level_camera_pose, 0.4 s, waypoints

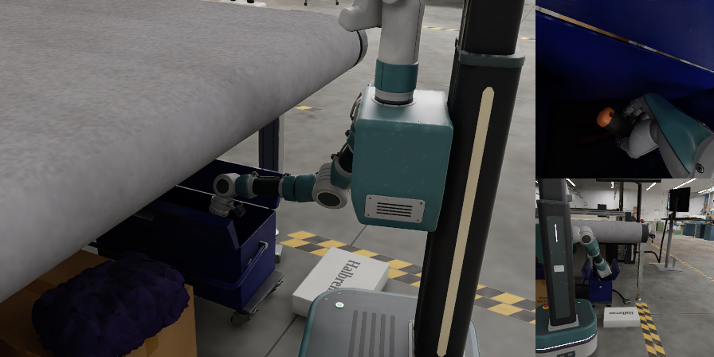R -151 994 1461, 19 98 9, -87 21 -45, 27, tips 13 27 124, 21 69 125, 4 69 125, -13 68 122, -28 67 109. Camera 1170, 0 45 89, 100 -1 0
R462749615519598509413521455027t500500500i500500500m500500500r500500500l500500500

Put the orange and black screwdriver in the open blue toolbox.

R462759615520597511413522456012t504540481i499476491m500488496r500492497
